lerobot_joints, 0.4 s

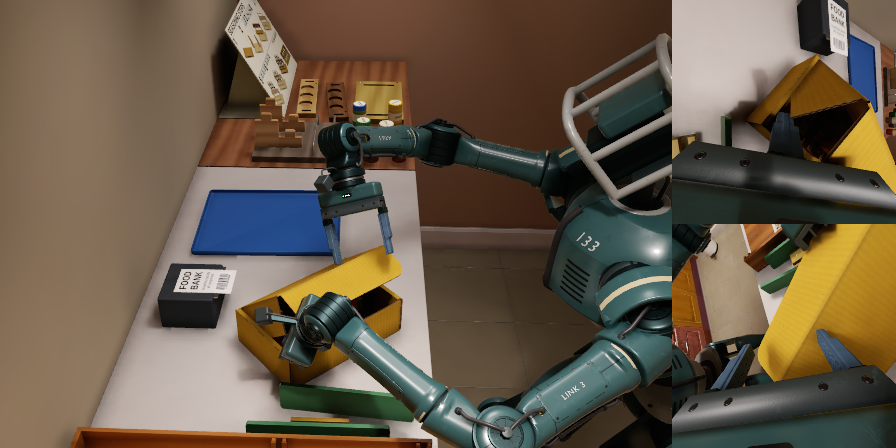R joints 96 18 -72 67 -61 93 -23, 500 4 207, -23 54 -81, 94 -10 -33, 88. L joints 73 36 -57 78 -94 70 23, 624 133 105, 37 -56 -74, -30 -83 47, 0. Torso joints 277. Base. Camera 492 1126 1005, 4 -84 -55, -100 -5 -1
{"right_j1.pos": 96.1, "right_j2.pos": 18.0, "right_j3.pos": -71.8, "right_j4.pos": 66.6, "right_j5.pos": -60.8, "right_j6.pos": 92.7, "right_j7.pos": -22.8, "right_grip.pos": 80, "left_j1.pos": 73.3, "left_j2.pos": 36.0, "left_j3.pos": -56.8, "left_j4.pos": 78.3, "left_j5.pos": -93.8, "left_j6.pos": 69.7, "left_j7.pos": 23.2, "left_grip.pos": 0, "t1.pos": 277.2, "forward.pos": 0.0, "left.pos": 0.0, "turn_left.pos": 0.0}

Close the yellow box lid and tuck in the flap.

{"right_j1.pos": 96.1, "right_j2.pos": 17.9, "right_j3.pos": -71.8, "right_j4.pos": 66.4, "right_j5.pos": -60.7, "right_j6.pos": 92.8, "right_j7.pos": -22.8, "right_grip.pos": 79, "left_j1.pos": 75.6, "left_j2.pos": 26.6, "left_j3.pos": -56.2, "left_j4.pos": 59.0, "left_j5.pos": -86.6, "left_j6.pos": 75.1, "left_j7.pos": 12.2, "left_grip.pos": 0, "t1.pos": 277.1, "forward.pos": 0.1, "left.pos": -0.1, "turn_left.pos": 0.0}
